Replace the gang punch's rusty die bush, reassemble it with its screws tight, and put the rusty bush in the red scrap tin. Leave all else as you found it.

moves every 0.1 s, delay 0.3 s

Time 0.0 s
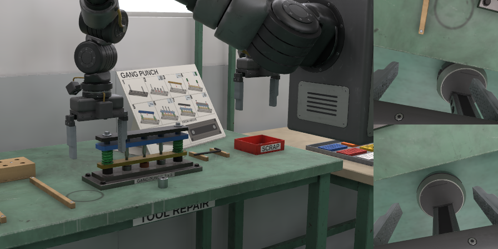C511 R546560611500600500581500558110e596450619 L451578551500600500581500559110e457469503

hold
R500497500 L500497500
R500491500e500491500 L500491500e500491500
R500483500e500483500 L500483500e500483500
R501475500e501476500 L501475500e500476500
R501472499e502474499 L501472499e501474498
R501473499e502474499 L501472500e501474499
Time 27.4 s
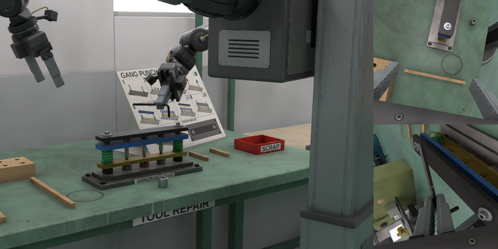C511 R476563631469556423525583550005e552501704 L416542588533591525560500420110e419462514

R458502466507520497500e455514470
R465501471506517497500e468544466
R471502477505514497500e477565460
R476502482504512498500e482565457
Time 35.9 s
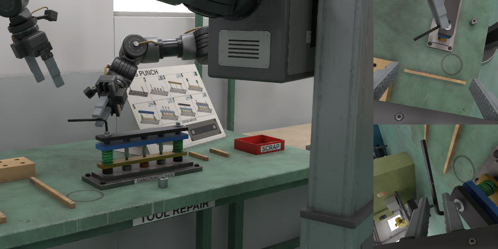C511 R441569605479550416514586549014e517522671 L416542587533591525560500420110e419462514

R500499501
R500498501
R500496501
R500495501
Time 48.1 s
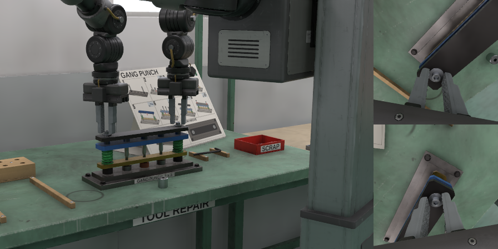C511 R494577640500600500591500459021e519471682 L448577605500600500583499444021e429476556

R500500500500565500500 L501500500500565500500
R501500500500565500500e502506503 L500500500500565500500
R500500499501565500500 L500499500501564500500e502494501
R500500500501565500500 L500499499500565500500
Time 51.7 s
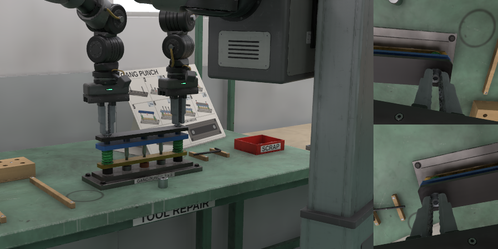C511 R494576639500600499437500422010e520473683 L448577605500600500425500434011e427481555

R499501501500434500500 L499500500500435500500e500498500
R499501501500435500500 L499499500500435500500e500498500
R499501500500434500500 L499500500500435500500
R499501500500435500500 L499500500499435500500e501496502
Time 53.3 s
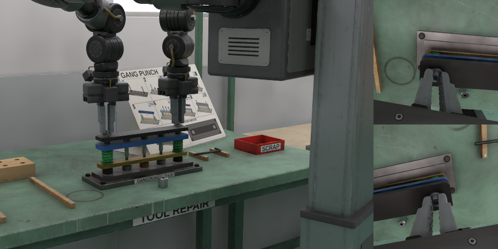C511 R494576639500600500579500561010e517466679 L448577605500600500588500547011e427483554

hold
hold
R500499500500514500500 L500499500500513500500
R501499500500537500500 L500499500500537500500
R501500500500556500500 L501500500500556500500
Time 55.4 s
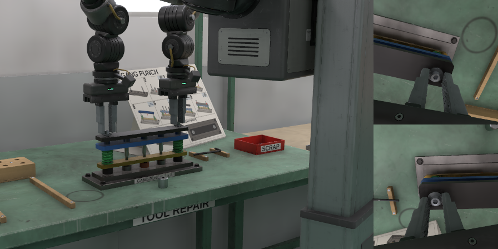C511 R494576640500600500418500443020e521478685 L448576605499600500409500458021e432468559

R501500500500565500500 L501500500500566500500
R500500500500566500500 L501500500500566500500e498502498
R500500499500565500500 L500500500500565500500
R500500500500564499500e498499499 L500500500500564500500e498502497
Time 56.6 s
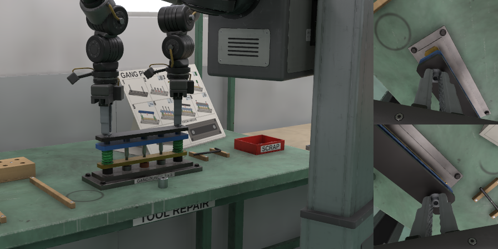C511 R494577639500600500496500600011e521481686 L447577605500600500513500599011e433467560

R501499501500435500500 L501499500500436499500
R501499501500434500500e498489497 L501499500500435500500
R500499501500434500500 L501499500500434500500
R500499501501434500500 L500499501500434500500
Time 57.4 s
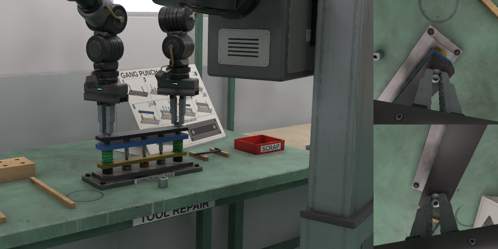C511 R494577639500600500401500511011e520476684 L448577605500600500404500528011e428476556

R499499502500434501500 L499499501500435500500
R499499501500434501500e497491495 L499499501500434500500e499505497
R499499501501434501500 L499499501500434500500e500497500
R499499501500434501500 L499499501500434501500
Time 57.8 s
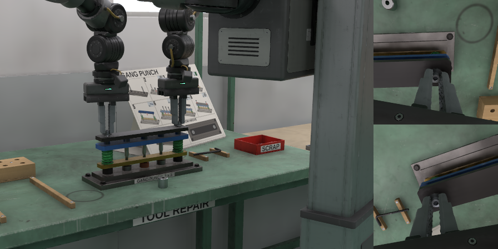C511 R494576639500600499428500430011e520473684 L448576605500600500418500443011e427482554

R499499501500435500500 L499499500500435501500e501497501
R499499501500435500500 L498499500500435500500
R499499501500434500500e497490494 L498499500500435500500e500496501
R499499500500435500500 L498499500500436500500e500497500
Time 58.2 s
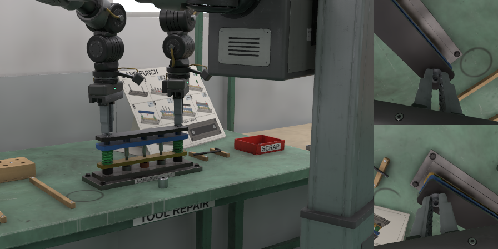C511 R494576639500600499509499400011e519470682 L448576605500600500492500400011e427482554

R499499500500435500500e499499500 L498499500500435501500e502496501
R499499500500436500500 L499499499499435500500e501499501
R499499500499436500500 L499499499499435500500
R499499500500434500500 L499499499500435500500e500497499
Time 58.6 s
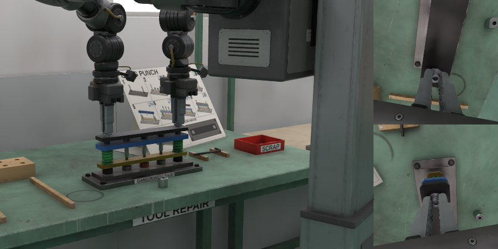C511 R494576640501600500583500445011e518468680 L448576605500600500572500431011e427482554

R500499500500435500500 L499499499500435500500e500496500
R500499500500447500500 L499499499500448500500
R500499500500472500500 L500499499499472500500
L500499499499491500500
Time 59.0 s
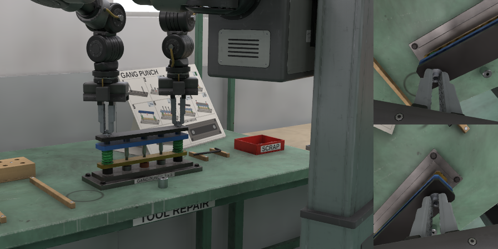C511 R494576640500600500596500529011e518466679 L448576605500600500599500512011e427481554

R500499500500499500500
L500500499500500500500
hold
hold
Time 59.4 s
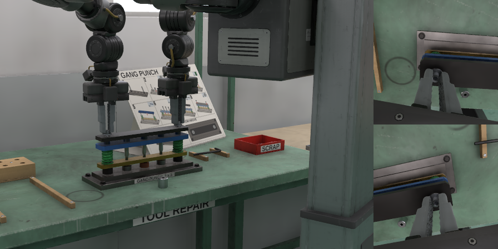C511 R494576640500600500579500561011e517465679 L448576605501600500588500547011e427482554

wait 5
R500498500500500500510 L500500499500500500510
hold
hold
R501499499
R501500499500513500500 L501499500500514500500
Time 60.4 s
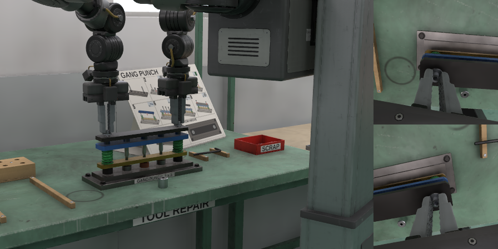C511 R494576640500600500579500561012e517465679 L447576605500600500588500547021e427482554

R501500500500537500500 L500499500500537500500
R500500500500556500500 L500499500500556500500e503488504
R500501500500563500500 L500500500500563500500
R500500500500565500500 L500500500500565500500
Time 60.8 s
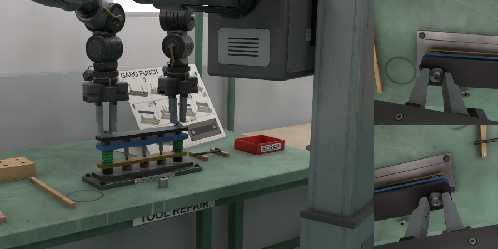C511 R494576639500600500585500552021e518466679 L448576605500600500593500536021e427481554

R500500500501566500500e502506504 L500500500500566500500e504486506
R500500499501565500500 L500499500500565501500
R500500499500566500500 L500499500501565500500
R500500500500565500500e503507505 L500500499500565500500e505486505
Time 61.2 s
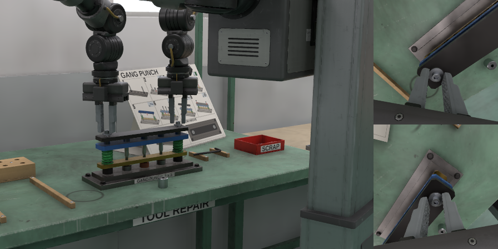C511 R494576640500600500595500470021e519469682 L447576605500600499589499454021e428477556

R500500500500565500500 L500500500500565500500
R500500500500565500500 L501499501500565500500
R501500500500565500500e503507504 L501500500500564500500
R500499500500564500500 L500499500501565500500e503493502
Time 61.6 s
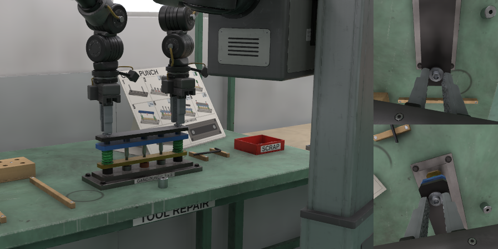C511 R494576640500600500536500407021e520472683 L447576605500600500520500402021e430471558

R501500499501564500500 L500500499500565500500
R500500500501565500500 L500500499500565500500e499502499
R500500499500565500500 L500500500500565500500
R500500500500565500500 L500500500500564500500e498502498
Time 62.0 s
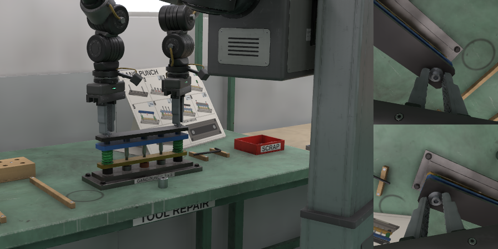C511 R494576640500600499451499413021e521475685 L448576605500600500436500423021e432468560

R500500500500565500500 L500499501500565500500
R500500501500566500500e501505501 L501500500500566500500e499502499
R500500500500565500500 L500500500500566500500
R500500500500565500500 L500500499500565499500e497503496
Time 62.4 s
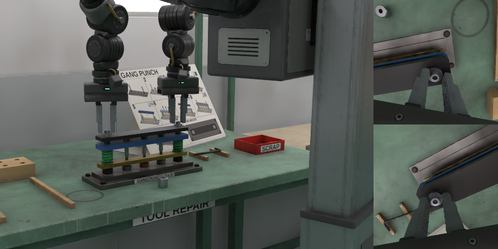C511 R494576639500600500401500483021e521479686 L448576605500600500400500500021e432468560

R500500499500565500500 L500499500500564500500
R500500500500565500500e501505501 L500500500500565500500e498503498
R500500500500564500500 L500500500500565500500
R501500500500552500479 L500500500500552500479
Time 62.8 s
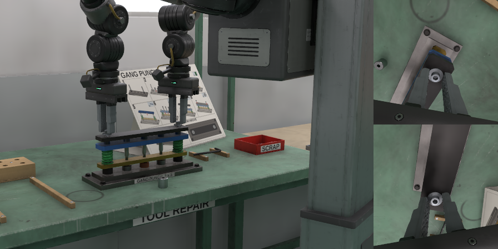C511 R494576640499600500425500566021e522481686 L448576605500600500437500578021e432468559

R501500499500528500500 L500499500500528500500
R501500500500509500500
hold
hold
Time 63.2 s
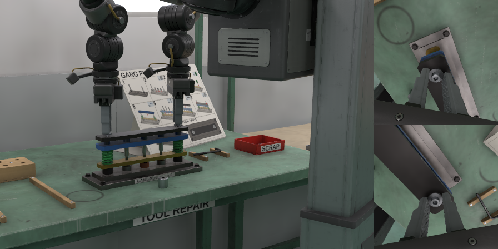C511 R494576640500600500492500600018e522483687 L447576605500600500509500600013e432467560

hold
R500500501500486500500 L500500500500487500500
R500500501500463500500 L500500500500464500500
R500500500500444500500e498492498 L500500500500444500500
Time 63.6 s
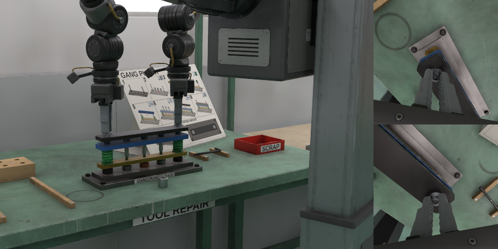C511 R494576639500600500496500600010e522483687 L447576605500600500512500599011e432466560

R500499500500436500500 L500500500500436500500
R500500500500434500500 L500500500500434500500
R500499500500435500500 L500500500500435500500
R500499500500434500500e498492497 L500500501500435500500
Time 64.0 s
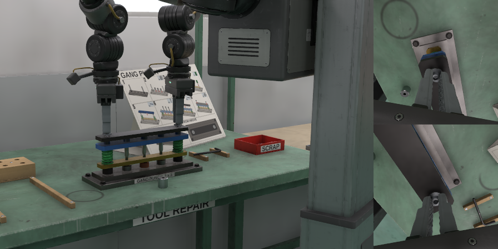C511 R494576639500600500446500584010e522481686 L447576605500600500461500592011e430470558

R500499500500434500500 L500500501501435500500
R500499500500435500500e497490496 L500500501501435500500
R500499500500435500500 L500500501500434500500
R500499500500434500500 L499500501500434500500
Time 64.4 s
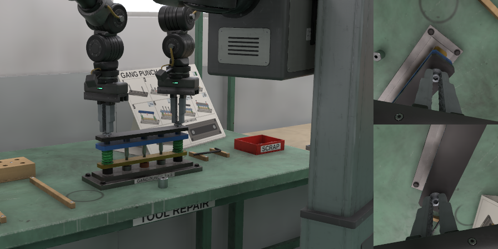C511 R494576639500600500401500511010e521479686 L448576605500600500404500528011e428476556

R500499500500435500500e498492497 L499500501500435500500e498511497
R500499500500435500500 L499500501500435500500e498504498
R500499500500435500500 L499500501500435501500e500498501
R500499500500435500500 L499500500500435501500
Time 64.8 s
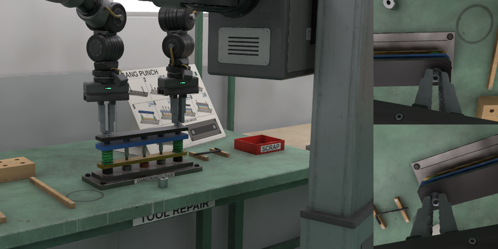C511 R494576639500600500429500430010e520476684 L448576605500600500418500443010e427481554

R500499500500435500500 L499500500500435501500e501498501
R500499500500434500500e499491497 L499500500500434500500
R500499501500435500500 L499500500500435500500e501498501
R500499501500435500500 L499500500500434500500e500500500
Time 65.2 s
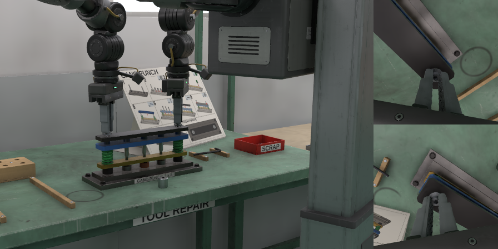C511 R494576639500600500509500400010e520473683 L448576605500600500492500400010e427482554

R500499501500436500500 L499500500499436500500e501498502
R500499501500435500500 L499500499499435500500e500496501
R500499501500434500500 L499500499500434500500
R500499501500435500500 L499500499500435500500e501499500
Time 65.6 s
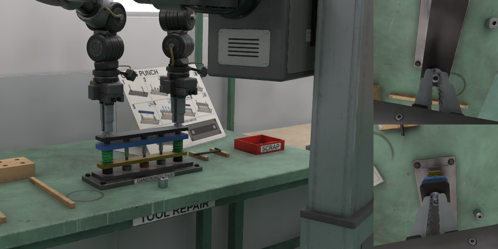C511 R494576639500600500583500444010e519469681 L448576605500600500572500431010e427482554

R500499501500434500500e498491494 L499500499499434500500e501500499
R500499501501448500500 L500500499499448500500
R500499501501471500500 L500500499500471500500
hold
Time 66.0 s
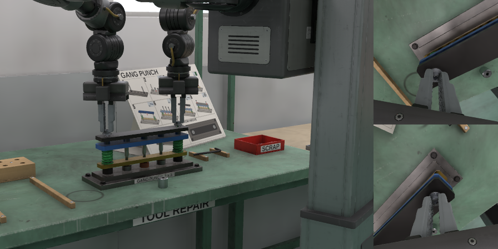C511 R494576639500600500596500529010e518467680 L448576605500600500599500512010e427481554

hold
hold
R500499501500500500511 L500500499499500500511
hold
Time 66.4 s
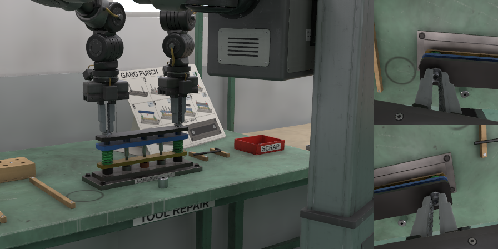C511 R494576639500600500579500561010e517465679 L448576605500600500588500547010e427482554

hold
R500500500
hold
hold
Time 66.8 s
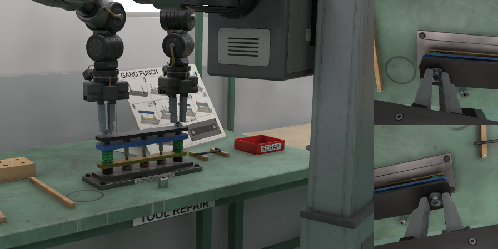C511 R494575640500600500579500562021e518465679 L448576605500600500588500547021e427482554

R500500499500514500500 L500500500500514500500
R500500500500537500500 L500500500500537500500e502490503
R500500500500556500500 L501500500500556500500
R500500500500564500500 L501499501500564500500
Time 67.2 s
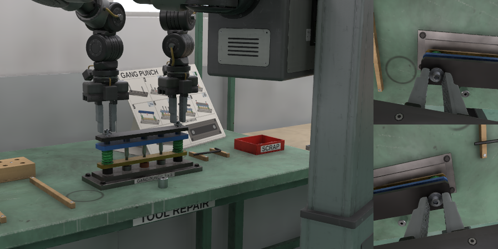C511 R494576639500600500582500557021e518465679 L447576605500600499591500542021e427482554

R501500499500565500500 L500500500500565500500
R500500500500565500500e502506503 L500500500500565500500e504486504
R500500500500566500500 L500500500500566500500
R500500500500565500500 L500499500500565500500
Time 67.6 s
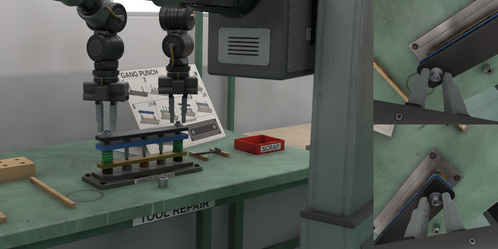C511 R494576640500600500598500480021e519469681 L448576605500600499593500464021e428478556

R501500499500565500500 L500499500500565500500e505486505
R501500500500565500500 L501500500500565499500
R500500500500565500500e501506502 L500499500500565500500e506484505
R500500500500566500500 L500500500500566500500
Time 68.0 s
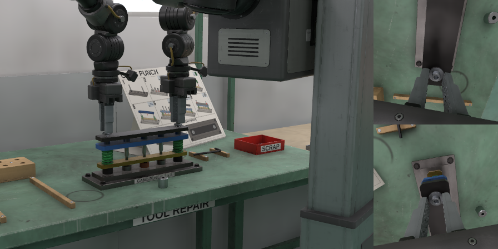C511 R494576639500600500546500411021e520472683 L447576605499600500530500405021e430472558

R499500499500566500500 L500499500501566500500e502494501
R500500500500566500500 L501500500500566499500
R500500500500565500500 L500500499500565500500e498500497
R500500500500565500500 L500500500500565500500
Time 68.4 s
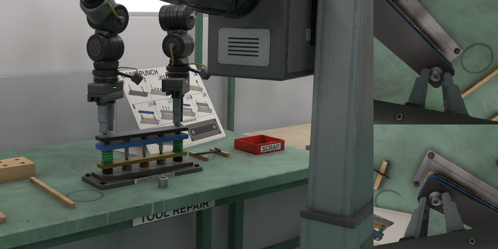C511 R494576639500600499460499408021e521474684 L448576605499600500445500417021e432468560

R500500500500565500500e500505501 L500500500500565500500e498501497
R501500500500566499500 L500499500500566500500
R500499500500566499500 L500500500500566500500e498502498
R500500499500566500500 L500500500500566500500
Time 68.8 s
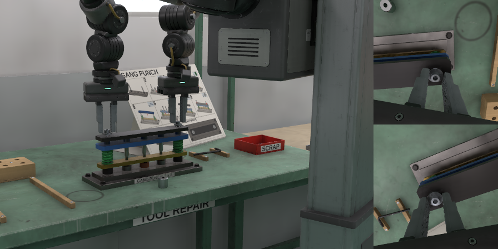C511 R494576639499600500404499473021e521478686 L448576605500600500401500490021e432467560

R500500500500553500479 L500500500500553500479
R500500500500528500500 L500500500500529500500
hold
R500500501501501500500
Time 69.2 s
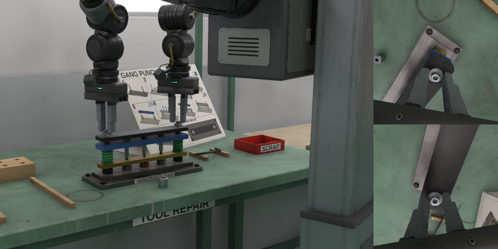C511 R494576639500600500416500554021e522480686 L447576605500600500427500568021e432466560

hold
hold
R500500501500486500500e500495500 L500500500500486500500
R500500501500463500500 L500500500500463500500
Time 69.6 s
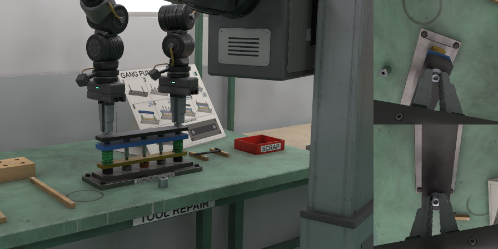C511 R494576639500600500421500561011e522481686 L448576605500600500432500574012e433466560

R500499500500443500500 L500500500500444500500
R499499500500435500500e497492496 L500500501500436500500
R500499500500434500500 L500500501501434500500
R500499500500435501500 L500499501501434500500
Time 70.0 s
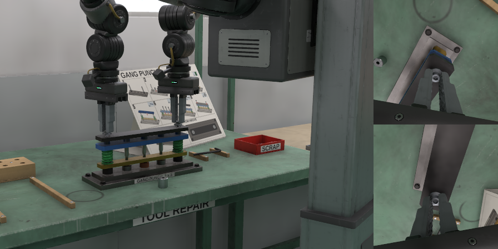C511 R494576640500600500403500524010e522479686 L448576605500600500408500540012e431469559

R500499500500435500500e498492497 L499499501500434500500
R500499500500434500500 L499499501500435500500
R500499500500435500500 L499499501500435500500
R500499500500435500500e498491497 L499499501500435501500e497510497
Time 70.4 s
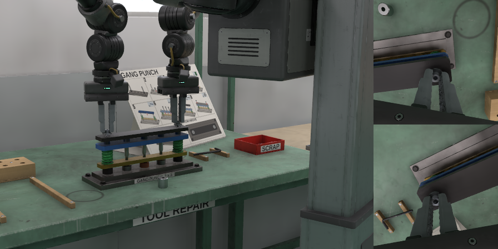C511 R494576639500600500421500439010e521476685 L448576605500600500412500453012e429475556

R500499500500435500500 L499499500500435501500
R501499500500435500500 L499499500500435501500
R501499500500435500500e498491496 L499499500500435500500e499505499
R501499501500435500500 L499499500500434500500e500499500
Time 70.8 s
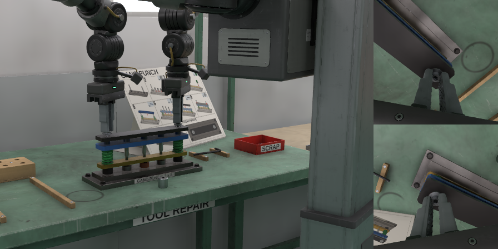C511 R494576639500600500498500400010e520473683 L448576605500600500480500402012e427480555

R501499501500434500500 L499499500500434501500e499498499
R500499501500435500500 L499499500499435500500e500497500
R500499501500434500500 L499499499499434500500
R500499501500435500500e497490496 L499499499499434500500e501497499
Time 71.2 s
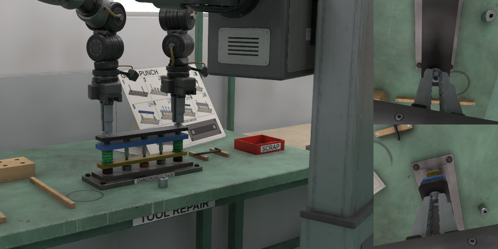C511 R494576639500600500576500435010e519470682 L448576605500600500564500423012e427481554

R500499501500435500500 L499500499500435500500e499498499
R500499501501435500500 L500500500500435500500
R500500501501448500500 L500500499500448500500
R500500501501471500500 L500501500500471500500
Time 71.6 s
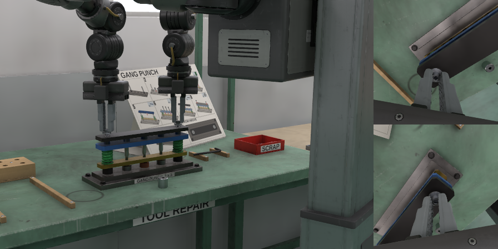C511 R494575639500600499598500518010e518467680 L448575605500600500600500501012e427481554

hold
R500500501500499500500
hold
hold
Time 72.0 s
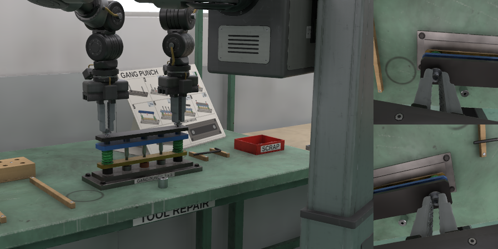C511 R494575639500600500579500561010e517465679 L448575605500600500588499547012e426483553

R500493501 L500492499e500488500
R502486501501504500500 L500485497499503500500e500478499
R509485499500513500500 L498485488499512500500e497477492
R519492497500525500500 L496494476500523500500e492486481
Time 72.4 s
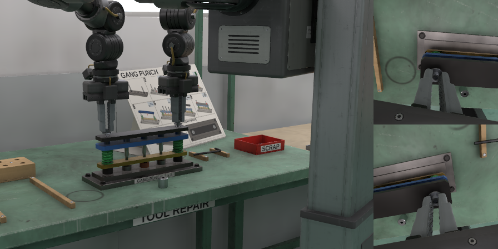C511 R494575639500600500579500562010e518465679 L448575605500600500588500547012e426482553

R529497496500540500500 L493502462500537500500
R537504495500552500500 L490512451500548500500
R539513494500557500500e504515508 L493528451500552500500
R539523494500559499500e502531509 L496543454500551500500e488529467
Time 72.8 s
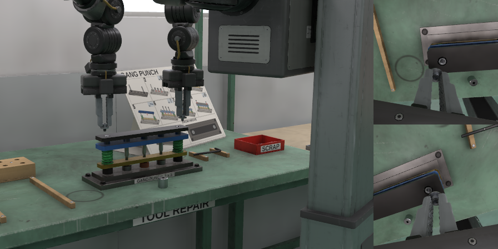C511 R500571639500600500594500534010e520462681 L446572597500600500598500519012e424475547

R537536492500560499500e499549509 L499552458499549500500e490536473
R535545491500560500500e502565510 L499552463500544500500e493535475
R534549491500559500500e504568505 L499545470500537500500
R531545491500554500500e510565505 L499535477500527500500
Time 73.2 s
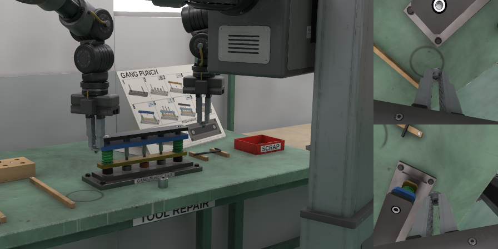C511 R515579636501600500591500458010e522473686 L444586578500600500588500453011e419484534

R525538492500543500500e513556503 L500525486500517500500
R519530494501532501500e512545503 L500520492500509500500
R510521497501518501500e508528500 L500516498
R505518499500509500500e506518499 L500515500
